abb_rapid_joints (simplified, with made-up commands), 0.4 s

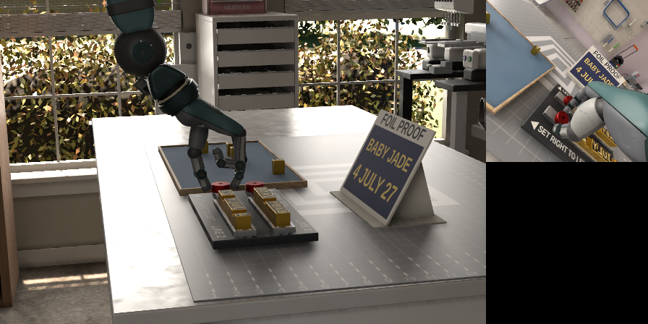R joints 90 71 98 -26 0, 79 -549 48, 0 0 -100, 1 -100 0, 16, tips 17 26 125, 14 70 126, 7 43 70. Torso joints 969. Base. Camera -1122 -360 348, 96 -18 -22, -19 -98 -2
MoveAbsJ [89.5,71.1,98.3,-26.4,-0.1], v10, fine, tool0;
g_MoveTo 16.0;
Set_thumb [16.6,25.6,124.5];
Set_index [14.3,69.9,125.6];
Set_middle [6.6,43.4,69.9];
Set_torso [969.3];
Set_base [0.0,0.0,0.0];

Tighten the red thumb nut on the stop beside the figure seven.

g_MoveTo 5.6;
Set_thumb [-2.2,33.5,124.4];
Set_index [33.1,62.5,125.5];
Set_middle [6.6,43.4,70.0];
Set_base [0.1,0.0,0.0];
